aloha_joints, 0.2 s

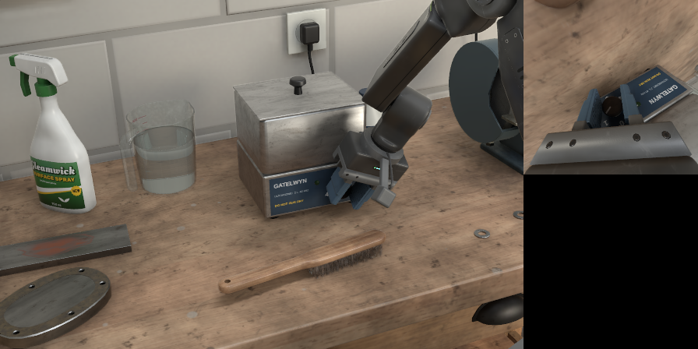R joints 15 31 104 46 29 -27, 472 -95 44, 47 23 -85, 33 85 41, 31. Camera -257 616 598, 71 -53 -45, -62 -78 -5
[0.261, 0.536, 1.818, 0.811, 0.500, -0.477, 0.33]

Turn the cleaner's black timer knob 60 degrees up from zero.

[0.257, 0.536, 1.820, 0.799, 0.501, -0.462, 0.47]
